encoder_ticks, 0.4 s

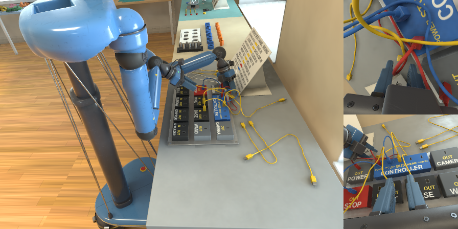R joints -50 -6 146 -56 -111 -136, 385 -119 177, 70 -36 -61, -48 -88 -2, 25. L joints -26 39 69 13 -90 -137, 632 -109 60, 17 -34 -93, -23 90 -37, 30. Torso joints 617. Base. Camera -120 -1056 807, 29 74 -60, 90 -43 -9
1476,1979,3706,1413,785,505,25,1754,2496,2831,2200,1021,494,30,617,0,0,2048

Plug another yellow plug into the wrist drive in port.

1476,1979,3706,1413,785,505,25,1748,2488,2794,2195,1082,509,30,617,0,0,2048
